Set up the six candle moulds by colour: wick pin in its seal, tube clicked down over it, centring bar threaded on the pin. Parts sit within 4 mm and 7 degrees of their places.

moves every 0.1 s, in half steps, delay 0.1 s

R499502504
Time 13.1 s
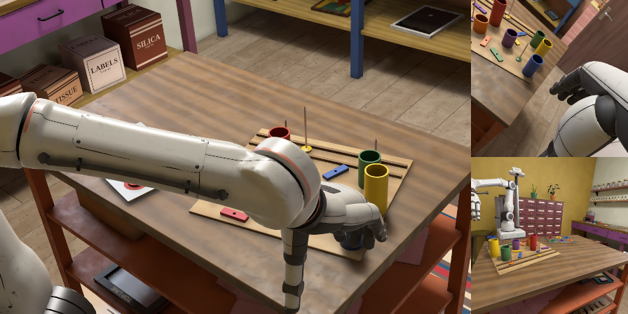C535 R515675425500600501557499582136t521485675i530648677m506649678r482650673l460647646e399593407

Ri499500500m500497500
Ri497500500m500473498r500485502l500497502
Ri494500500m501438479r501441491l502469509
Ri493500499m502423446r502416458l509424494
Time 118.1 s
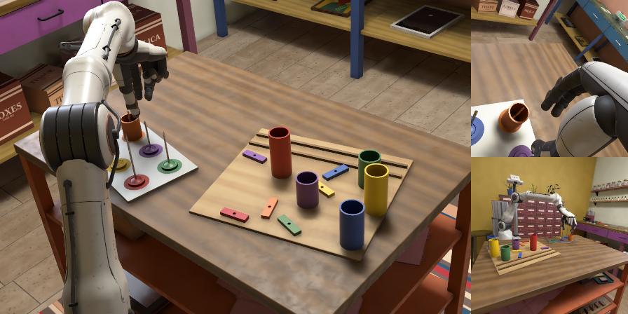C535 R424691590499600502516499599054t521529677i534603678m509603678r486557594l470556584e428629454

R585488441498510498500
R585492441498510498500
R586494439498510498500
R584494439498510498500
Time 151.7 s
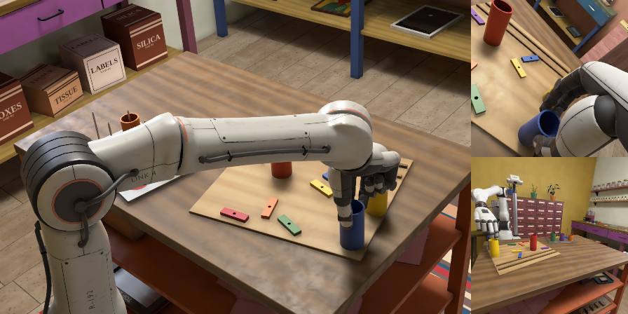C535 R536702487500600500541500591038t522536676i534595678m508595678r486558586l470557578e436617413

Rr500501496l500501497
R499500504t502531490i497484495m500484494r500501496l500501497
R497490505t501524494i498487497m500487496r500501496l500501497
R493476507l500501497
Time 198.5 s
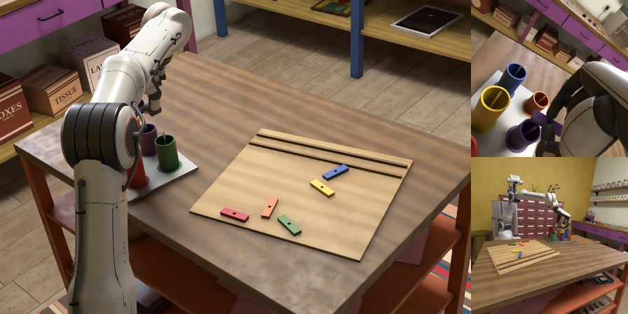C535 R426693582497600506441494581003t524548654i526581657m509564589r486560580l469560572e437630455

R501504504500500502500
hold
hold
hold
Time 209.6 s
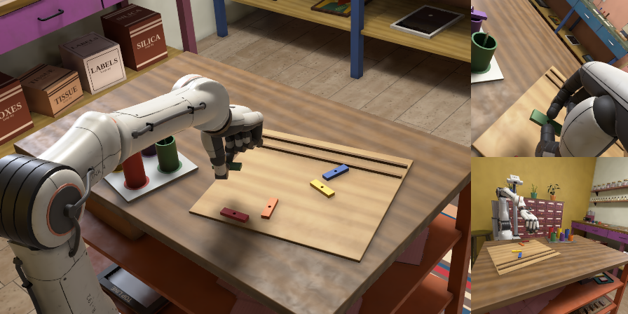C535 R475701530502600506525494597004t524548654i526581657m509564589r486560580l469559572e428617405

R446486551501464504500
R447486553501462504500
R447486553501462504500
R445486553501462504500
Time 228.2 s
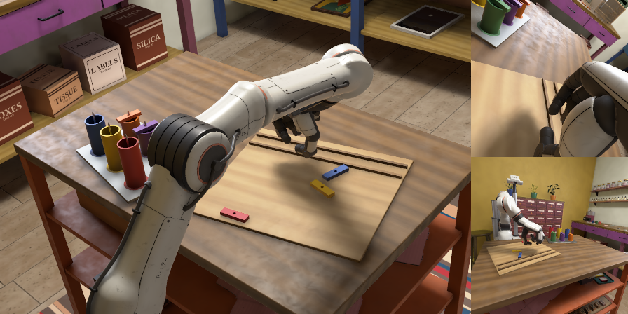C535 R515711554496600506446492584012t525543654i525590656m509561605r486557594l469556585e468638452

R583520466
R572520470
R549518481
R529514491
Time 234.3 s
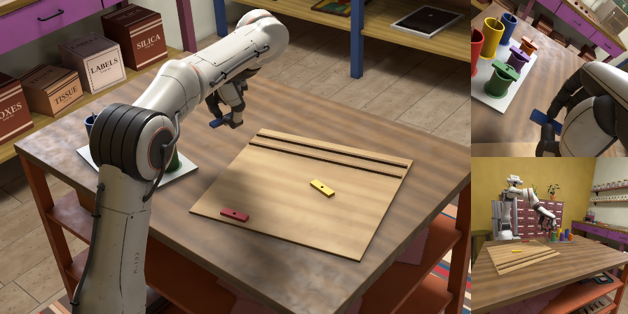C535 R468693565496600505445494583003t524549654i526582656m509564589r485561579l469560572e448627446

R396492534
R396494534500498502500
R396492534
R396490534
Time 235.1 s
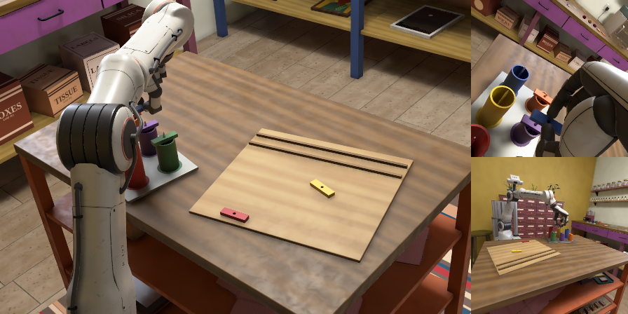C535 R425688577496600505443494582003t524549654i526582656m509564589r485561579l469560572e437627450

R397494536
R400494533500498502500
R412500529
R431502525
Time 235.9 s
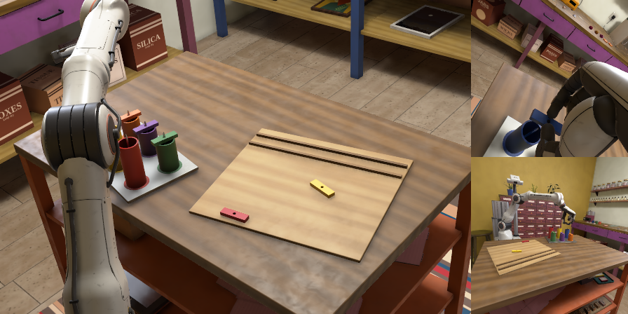C535 R394687587496600505442493581003t524549654i526582656m509564589r485561579l469560572e427632459

hold
hold
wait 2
R501502506
hold
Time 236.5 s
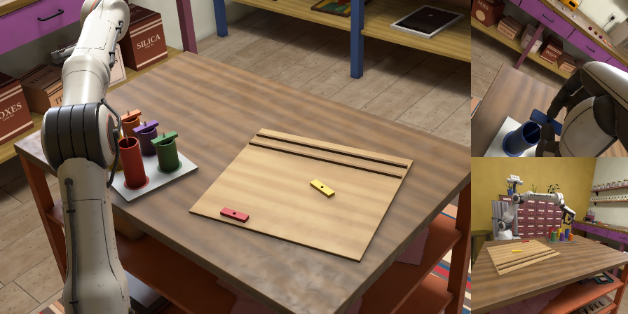C535 R394687587495600505442493581003t524549654i526582656m509564589r485561579l469560572e427632459

hold
hold
R498514502500502500500
R498524502500504500500
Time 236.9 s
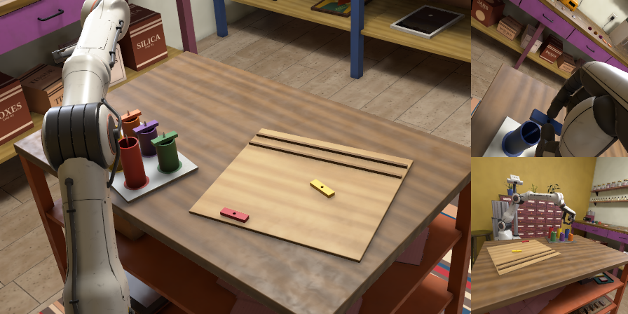C535 R395687587495600505442493581003t524549654i526582656m509564589r485561579l469560572e427632459

R498528502500504500500
R500528502500504500500
R500524502
R501522504
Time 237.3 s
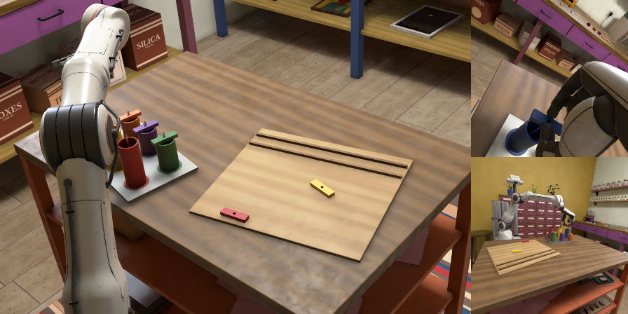C535 R395693587495600506444493583003t524549654i526582656m509564589r485561579l469560572e427631458

R499522504
R499524504
R498524502
R498524502
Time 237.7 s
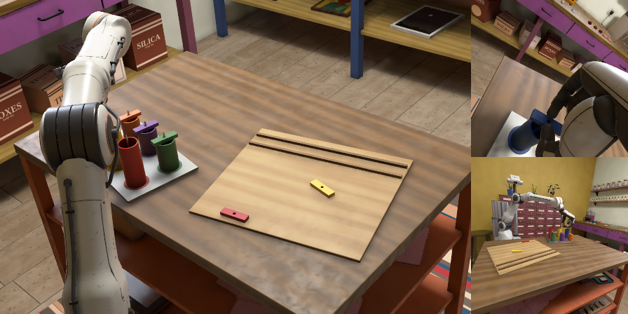C535 R394697587495600506444493583003t524549654i526582656m509564589r485561579l469560572e427631458

R500520502t502509496i501493497
R498514502
R498508502
hold
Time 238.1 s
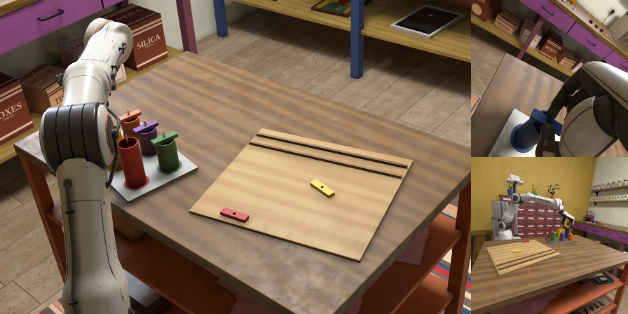C535 R394699586495600506444493583003t525549654i526582657m509564589r485561579l469560572e427631458

hold
hold
hold
R498506502
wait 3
Rt501505498i501496498
Rt500501500i500499500
Rt500499500i500501500
Rt500498500i500502500
Rt500497500i500502500
Rt500497500i499503500
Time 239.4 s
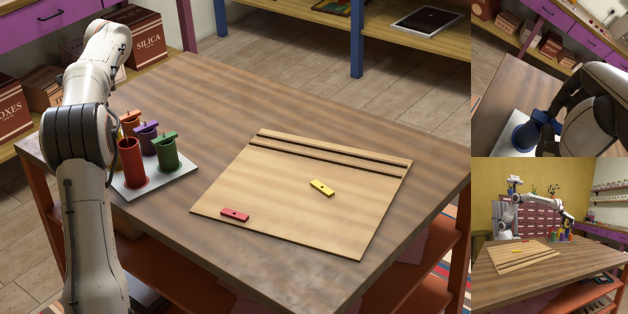C535 R394700586495600506444493583006t525547654i525585657m509564589r485561579l469560572e427631458

Rt500494501i499506500m500499506r500498505l501497503
Rt500494501m500499508l500498504
Rt500494501i500503500m500499508r500497510l501497508
Rm500500508r500499506l501499505
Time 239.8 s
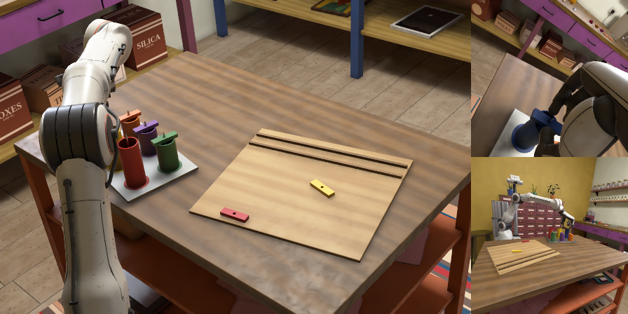C535 R394700586495600506444493583013t525542654i525590657m509563597r485559585l469557577e427631458

Rm500499508r500500505
Rr500500503l501500502
Rr500499504l500500502
Rm500500502r500500503l500500502
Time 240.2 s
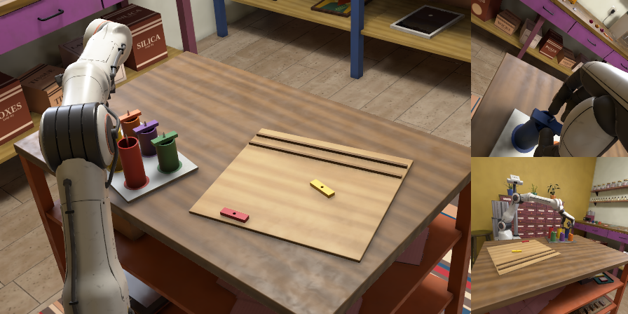C535 R394700586496600505444493583014t525541654i525590657m509562604r486558592l469556581e427631458

Rt500499501r500499502l500500502
R501498504l501500502
R501486504t500500501
R506474501500504500500t500501500l501499501
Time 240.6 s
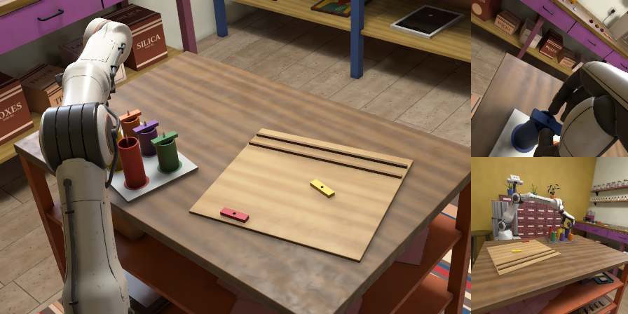C535 R394698586495600505444493583015t525540655i525590657m509562606r486557594l470556584e427631458

R517466495500508500500t500503500
R542468486500514500500t500502499
R569478475500522500500t500502499
R587490465500530498500
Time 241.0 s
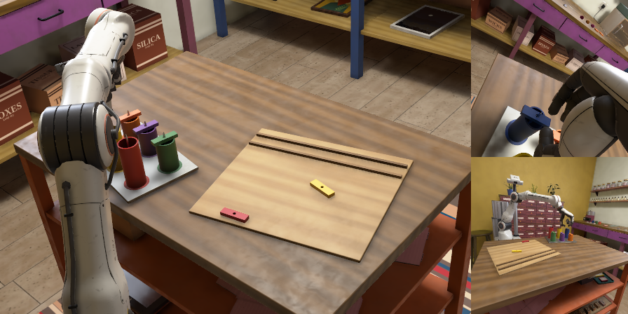C535 R404691582496600506454493588012t525543655i525590657m509562606r486557594l470555584e429627451

R597500462500532498500
R599508461500532498500
R599514461498534498500
R598514459498534498500
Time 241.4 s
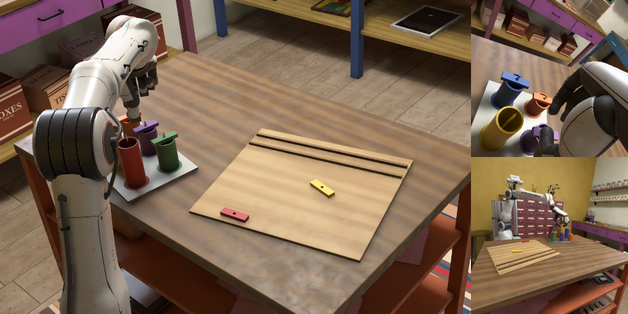C535 R425692573497600507478492597011t525543654i525590657m509562606r486557594l470555584e432622437

R599516461498534498500
R600520461497534496500
R599522461497534496500
R599522461497534496500
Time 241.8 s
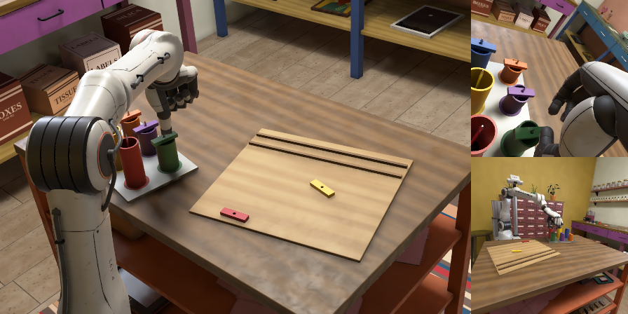C535 R445694565498600507500493600011t525543654i525590657m509562606r486557594l470555584e433620430

R599522461497532496500
R599524461497532496500
R599524461500534498500
R597524463500534498500
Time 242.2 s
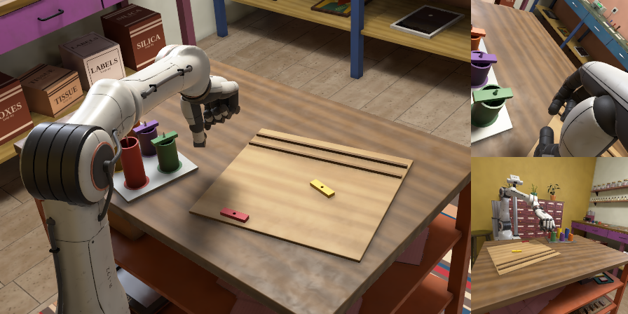C535 R467699555500600507525493597011t525543654i525590657m509562606r486557594l470555584e434618423

R599524461497534496500
R599524461497534496500
R599526463497534496500
R599528463497534496500
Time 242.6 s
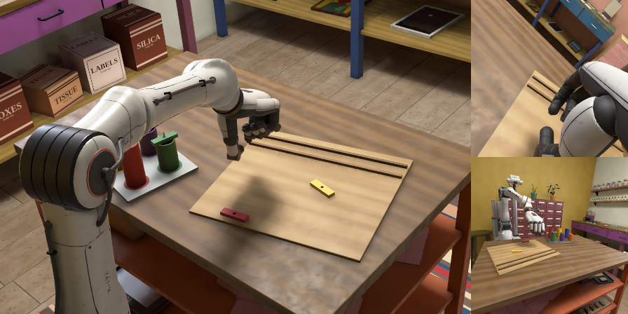C535 R491704545502600507552493585011t525543654i525590657m509562606r486557594l470555584e435618421

R599528461497534496500
R599528461497534496500
R597530463497532496500
R589532467497530496500
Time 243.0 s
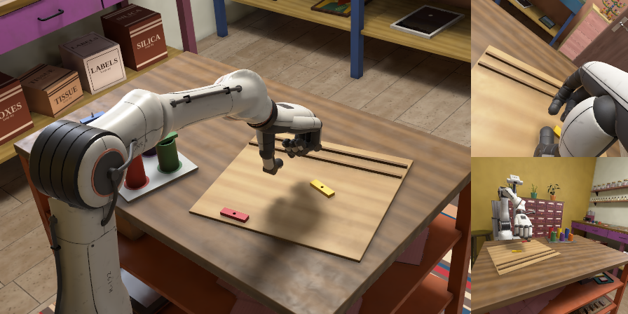C535 R513710535503600505572494570011t525543654i525590657m509562606r486557594l470555584e438619423

R574530472499526496500
R554528482499520496500
R533524490498512498500
R516518497498506498500
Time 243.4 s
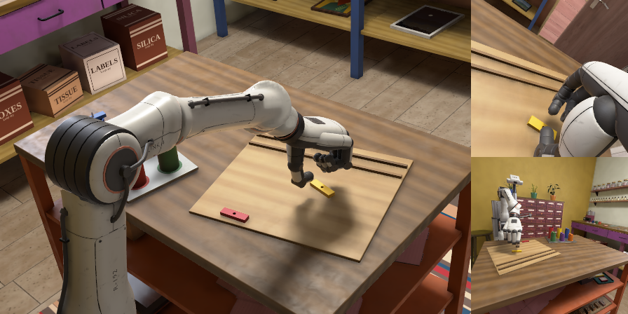C535 R525715530504600504581494558011t525543654i525590657m509562606r486557594l470555584e442620426

R506510501
hold
hold
hold
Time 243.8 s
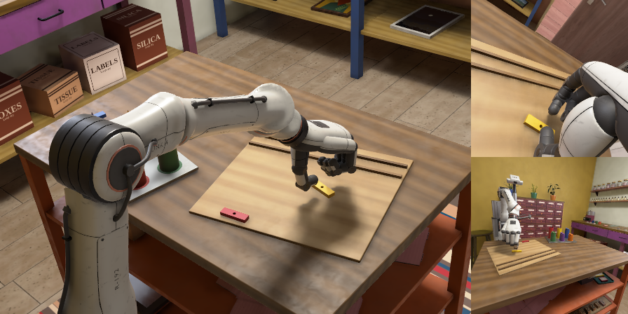C535 R526716530505600504582494557011t525543654i525590657m509562606r486557594l470555584e442620427

R501510504
R503518506
R503528506
R501534504
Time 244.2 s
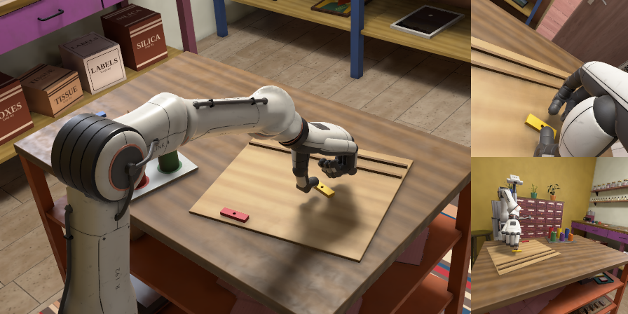C535 R527719530505600504582494558011t525543654i525590657m509562606r486557594l470555584e443620428

R500530502
R500518502
hold
R498506502
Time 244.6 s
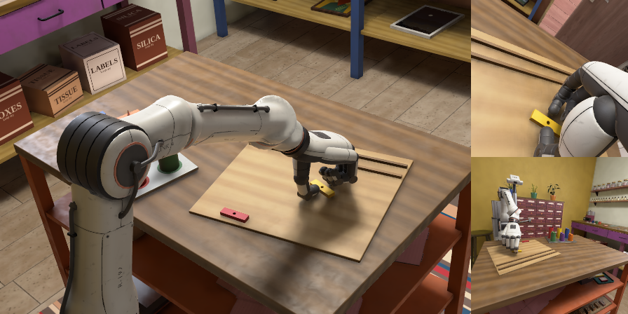C535 R527723530505600504582494557011t525543654i525590657m509562606r486557594l470555584e444621429

hold
Rt499504500i500495500
hold
Rt500504500i500495500
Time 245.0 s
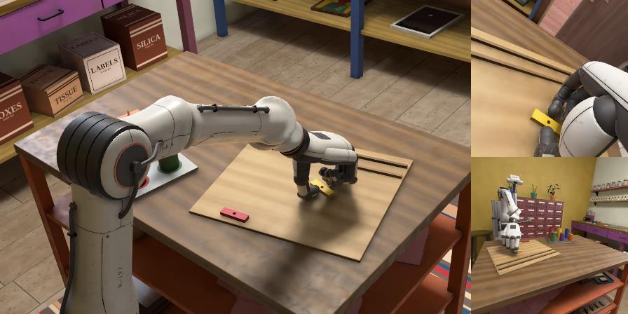C535 R527723530505600504582494557007t524546654i525587657m509562606r486557594l470555584e444621429

Ri501495500
Rt501502500i501495500
Rt500503500i501494500
Rt500500499i500498498m500500499
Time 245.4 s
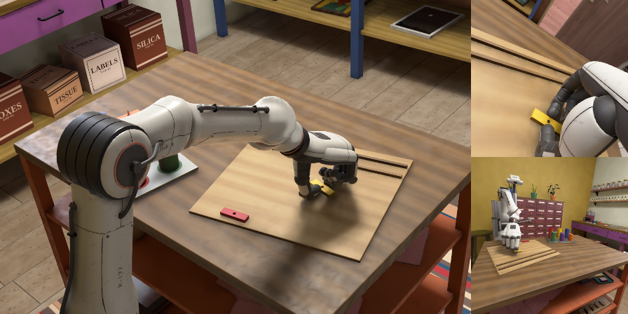C535 R527723530505600504582494557003t524548655i526583658m509562606r486557594l470555584e444621429

Rt501503498i501496497m500500496r500501497l500501498
Rt501507496i501493495m500499495r500500496l501501496
Rt501508497m500500495r500500496
Rt501509497i501492497m500500495r500500496l501501496
